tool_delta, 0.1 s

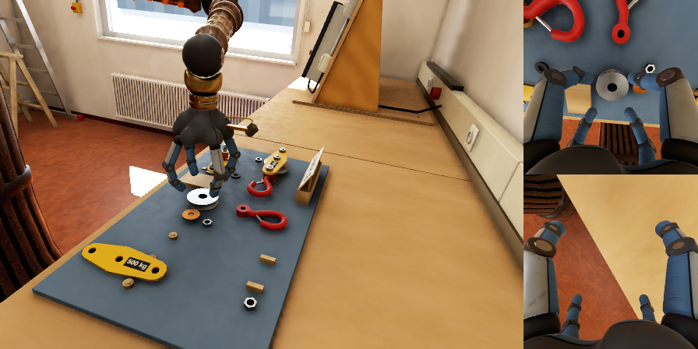R -423 165 -6, 1 100 -1, 2 -1 -100, 195, tips 0 -110 179, 109 0 179, 0 109 179, -109 0 179. L -109 378 670, -1 100 1, 55 1 -83, 90, tips 0 55 179, 55 0 179, 0 -55 179, -55 0 179. Base. Camera 1416, 4 47 88, 100 -8 0

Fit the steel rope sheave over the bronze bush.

R500499500 L497504500499500499501t500500500i501500500m500500500r500500500 B500500500
